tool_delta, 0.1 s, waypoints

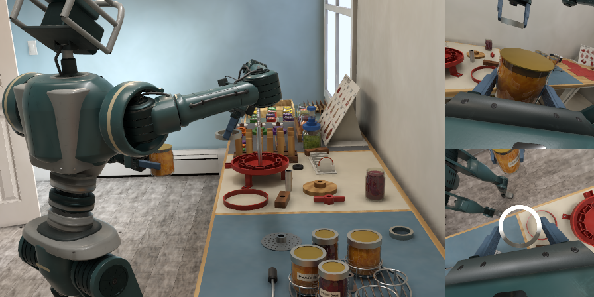R 0 425 1642, -42 90 8, 18 0 98, 83. L -222 527 1680, 91 8 -40, -40 0 -92, 81. Base. Camera 699, -1 28 96, 100 5 0

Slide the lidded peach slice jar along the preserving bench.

R500501501500500500490 L500499500501499500490 B453474493
